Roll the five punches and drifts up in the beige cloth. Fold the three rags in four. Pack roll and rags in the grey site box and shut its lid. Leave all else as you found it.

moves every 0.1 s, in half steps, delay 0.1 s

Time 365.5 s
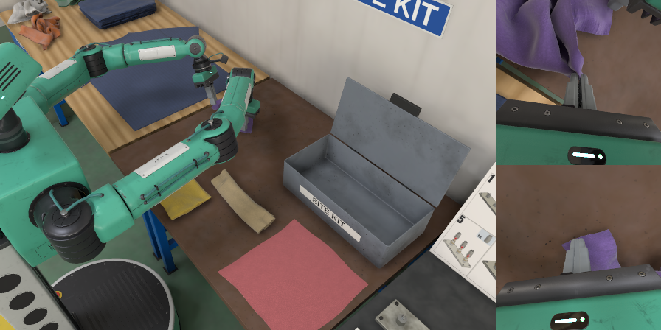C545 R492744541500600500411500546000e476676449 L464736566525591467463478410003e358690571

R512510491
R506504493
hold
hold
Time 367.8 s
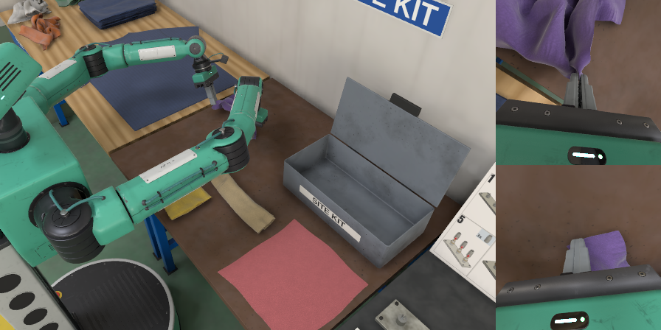C545 R498746531500600501411500546000e483676440 L464736566525591467463478410003e358690571

R511502474
R513502473
R512504476
R507504484
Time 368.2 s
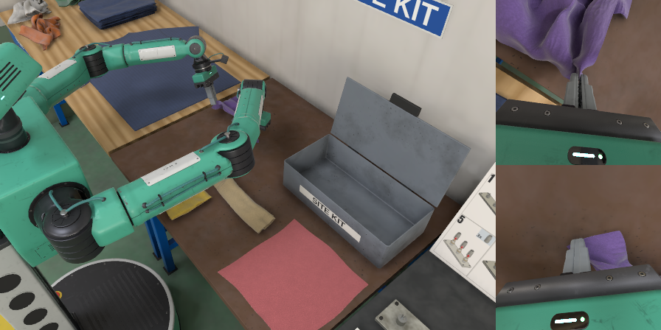C545 R501746527500600501411500546000e487675435 L464736566525591467463478410003e358690571

hold
hold
R500498496498494501510 L501500497
R500490496498486501514 L502500495
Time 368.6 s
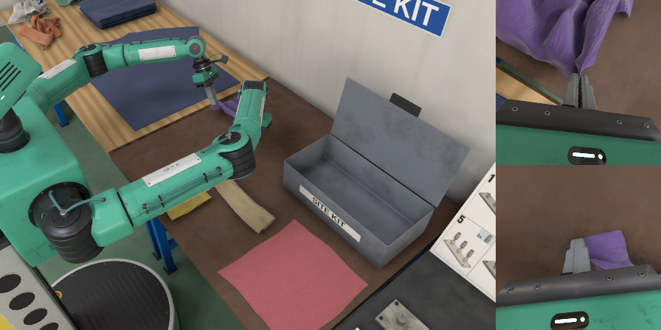C545 R501746526500600500410500544000e488675434 L464737566525591467463478410003e358691571

R499482496500480500500 L503500492
R497474497500474500507 L503500492
R497476499500470500500 L502500493
R499484498500470500505 L502500495
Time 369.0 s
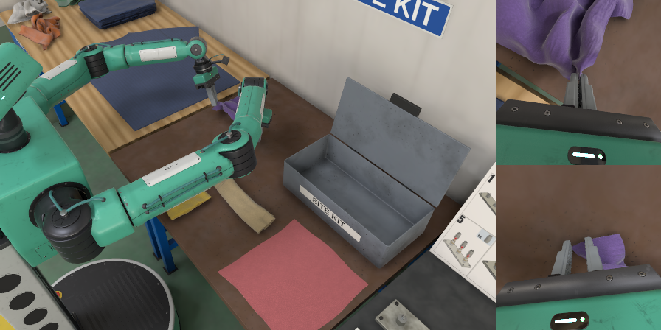C545 R501742525500600500404500529021e488673434 L465737565525591467463478410003e358691571

R499490498500470500500 L502500495e507498497
R499492498500470500504 Le506498498
R497492499500468500500 L500496496
R497492499500466500505 L500498496
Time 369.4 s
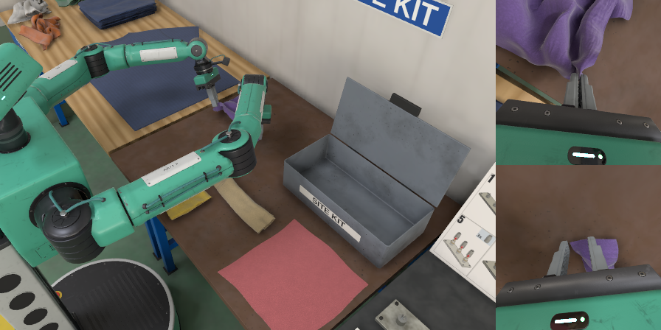C545 R501741526500600499400500506030e488673434 L466737564525591467463478410003e359690571

R497494499500464500500
R497494497500464500504 L500500496
R497494497500464500500
R497494499502462499504
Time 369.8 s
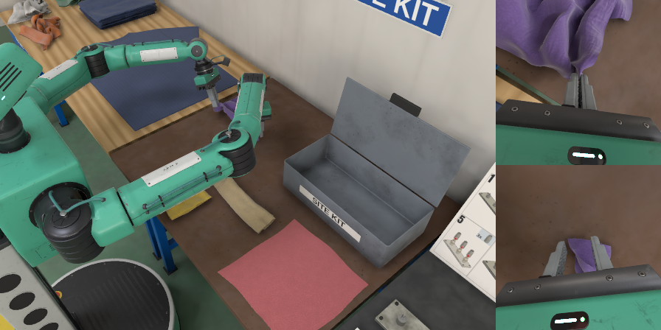C545 R501740526500600499402500478039e487673434 L466738564525591467463478410003e359691571

R497496499502464499500 L501498497
R497496499500466500503
R497496499500466500500 L500498496
R497496499500468500500
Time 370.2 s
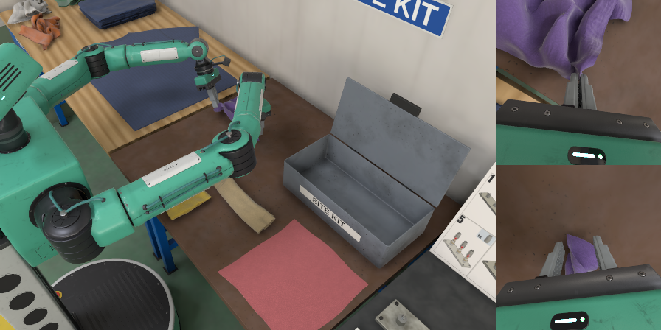C545 R500739526501600500412501452046e488673434 L466738564525591467463478410003e359691571

R499496498501472502500
R497496499501474502504
R497496497500478500500
R497496497500484500500 L499500498
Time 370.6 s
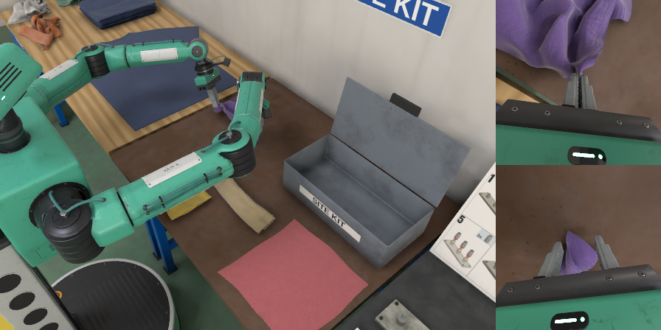C545 R500739526500600500425500434050e488673434 L466738563525591467463478410003e359691571

R499498498500488500500
R499498498500492500500 L500498496
R499498498
hold
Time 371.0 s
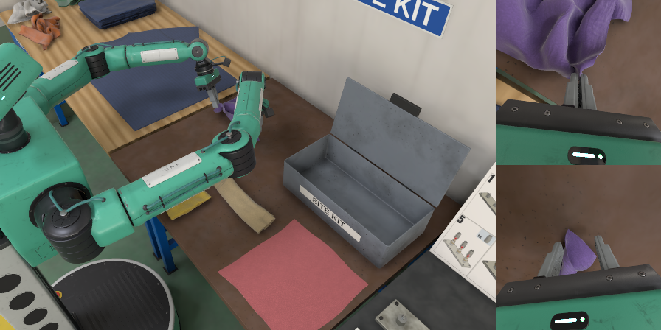C545 R500738527500600500431500428050e488673434 L466738563525591467463478410003e359691571

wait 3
R499500498
R501506497
R503514501500502500497
R505522502500504500500
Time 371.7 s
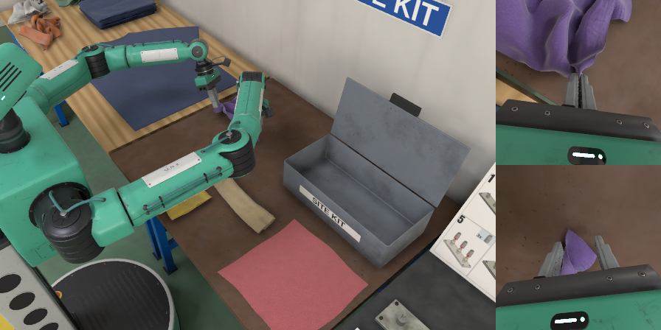C545 R500739527500600500431500428050e487674434 L466738563525591467463478410003e359691571

R506528504500504500500
R508524503502504499500
R505516502
R502508499500502500500
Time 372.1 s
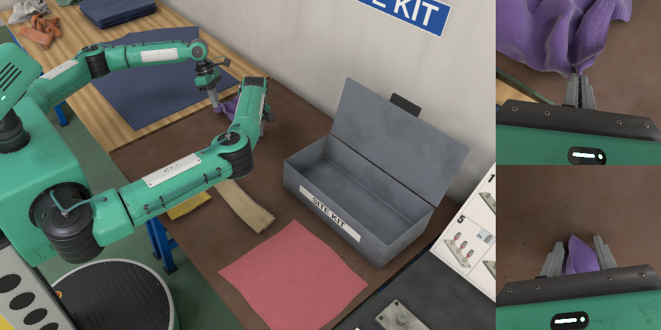C545 R502745528500600500428500430047e486677436 L466738563525591467463478410003e359691571

hold
hold
hold
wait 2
R499500498
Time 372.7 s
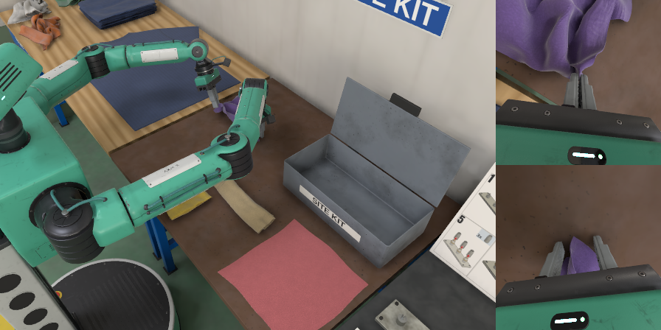C545 R502746528500600500428500431047e486678437 L466738563525591467463478410003e359691571

hold
R499502496
R499502496
R499502496
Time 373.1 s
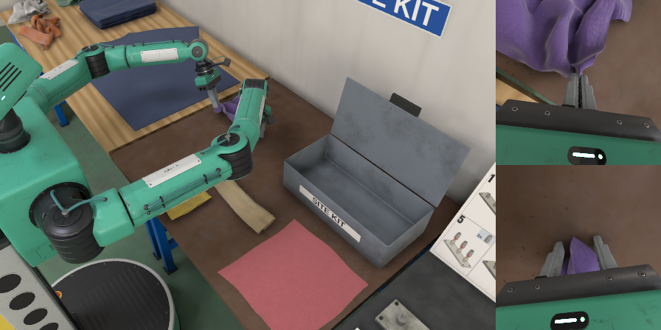C545 R502747528500600500428500431047e486678437 L466738563525591467463478410003e359691571

R499502498500500500493 L499498498
hold
R499502496
hold
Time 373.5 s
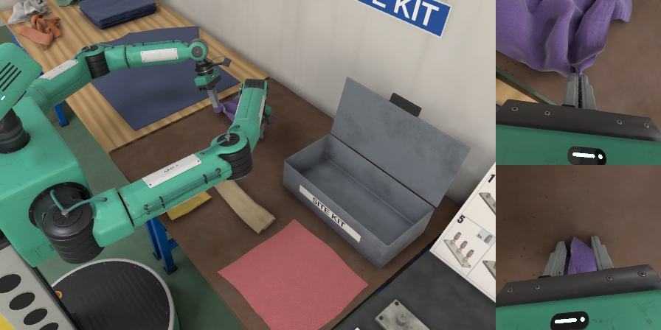C545 R502747528500600500428500431040e486678437 L466738563525591467463478410003e359691571

R499502496500500500495
hold
R499502496500500500494
hold
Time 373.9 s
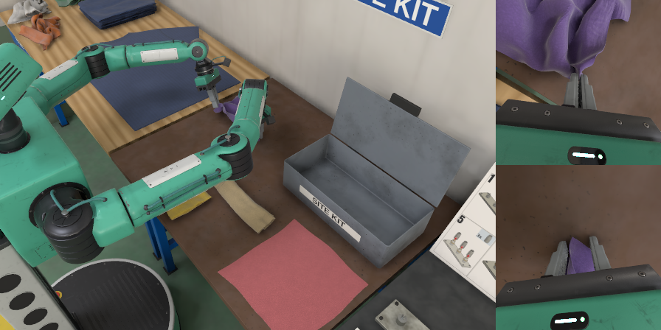C545 R502747528500600500428501431029e486678437 L466738563525591467463478410003e359691571

hold
hold
R499500496500500500492
R499502496
R499502496500500500503
